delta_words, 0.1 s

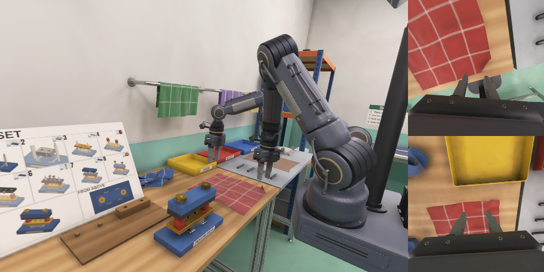R 73 307 961, 0 100 0, 59 0 80, 44. L 284 325 842, 1 100 0, 86 0 51, 36. Base. Camera 406, 2 20 98, 100 -9 0

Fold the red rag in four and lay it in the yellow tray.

R left 6 down 2 near 12 tipaway 0 L left 16 up 2 near 14 ccw 6 B500500500
